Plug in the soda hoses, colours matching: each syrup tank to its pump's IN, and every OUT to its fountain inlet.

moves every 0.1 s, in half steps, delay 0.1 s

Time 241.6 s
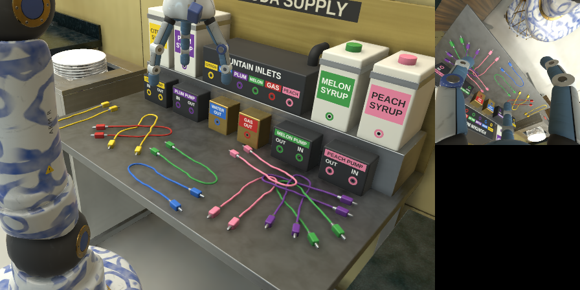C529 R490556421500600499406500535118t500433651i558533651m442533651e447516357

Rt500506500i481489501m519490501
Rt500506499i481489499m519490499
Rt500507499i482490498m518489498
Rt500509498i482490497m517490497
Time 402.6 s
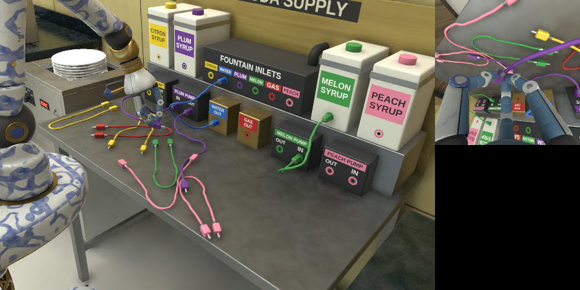C529 R457623509536593492519501598009t500472645i505500648m496499648e396517460

R474488585507436500500
R483492590508436496500
R489494592509440492500
R491496596510442490500
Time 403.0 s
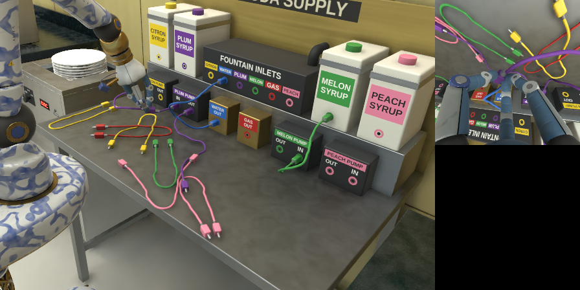C529 R451619527535593514472496596009t500472645i505500648m496499648e394517459

R493498602508444489500
R498500606508448486500
R502500611508460486500
R503500617507470490500
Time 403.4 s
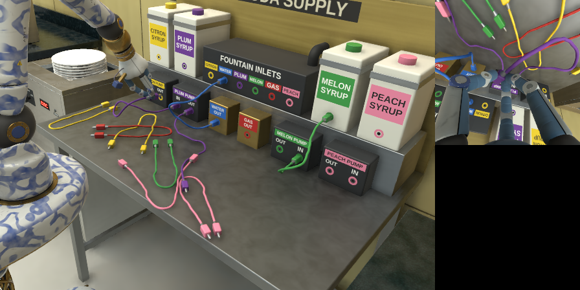C529 R449619549533589533436495577009t500472645i505500648m496499648e399519466

R505500621505484494500
R512500621
R521500623503500500500
R529500619
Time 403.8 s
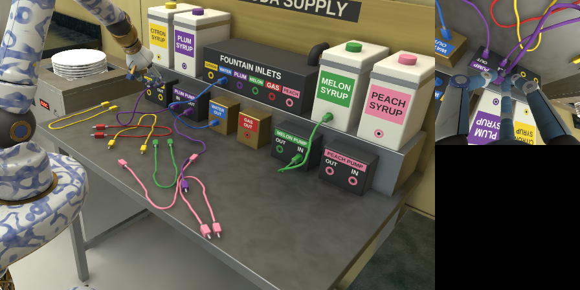C529 R450619574532586539426497567009t500472645i505500648m496499648e408525482

R537500598
R541500576
R536500549
R526502529
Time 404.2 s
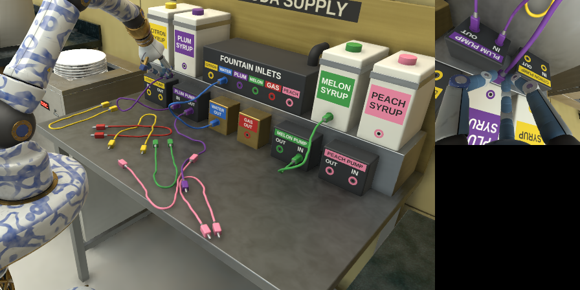C529 R457618596532586539425497566009t500472645i505500648m496499648e416537497

R513500512
hold
Rt500519492i467484471m532485472
Rt500516494i470485476m529486477
